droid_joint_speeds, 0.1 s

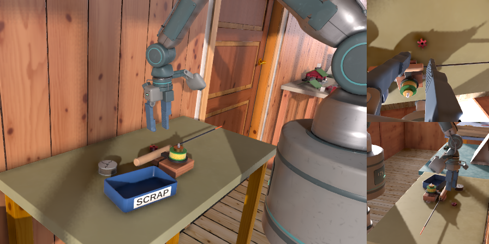R joints 3 50 98 -13 36 -153, 588 -62 106, -6 -13 -99, -33 -93 14, 40. Torso joints 318. Camera 1 755 466, 50 -80 -32, -82 -56 11

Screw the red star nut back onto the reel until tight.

[0.06, 0.37, -0.35, 0.11, 0.01, 0.13, 0.56, 0.000]
